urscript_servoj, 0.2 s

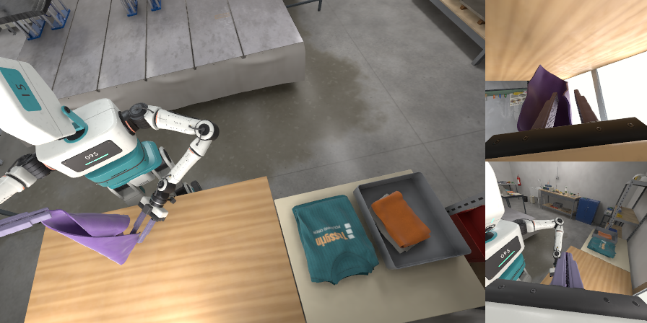R joints 114 42 -71 75 -31 85 -42, 429 -71 577, -12 87 -47, 99 14 0, 3. L joints 87 49 -115 122 -24 -13 101, 451 -22 176, 41 -84 -34, 90 44 1, 41. Torso joints 381. Base. Camera 876 414 1154, -46 12 -88, 46 88 -12
servoj([1.9913, 0.7282, -1.2338, 1.3128, -0.5350, 1.4880, -0.7288]) # right
rq_move(249) # right
servoj([1.5099, 0.8474, -2.0129, 2.1338, -0.4149, -0.2262, 1.7552]) # left
rq_move(173) # left
set_torso([0.381])
set_base([0.000, 0.000, 0.0000])

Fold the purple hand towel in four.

servoj([1.9911, 0.7269, -1.2334, 1.3107, -0.5339, 1.4903, -0.7305]) # right
rq_move(251) # right
rq_move(215) # left
